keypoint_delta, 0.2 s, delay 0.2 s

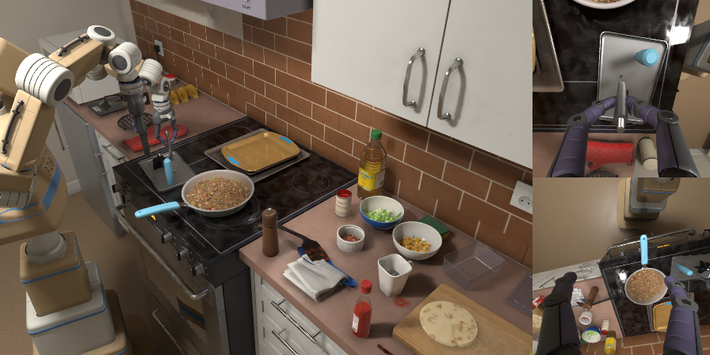R -369 622 1136, 0 100 0, -41 0 91, 126, tips 0 -74 146, 0 74 147. L -412 880 1586, 1 100 0, -74 1 -67, 11, tips 0 14 146, 0 -14 146. Base. Camera 1946, -2 56 83, 100 3 0

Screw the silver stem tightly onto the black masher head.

R499500501 L452467540509500505485501497t500490496i500515494 B500500500
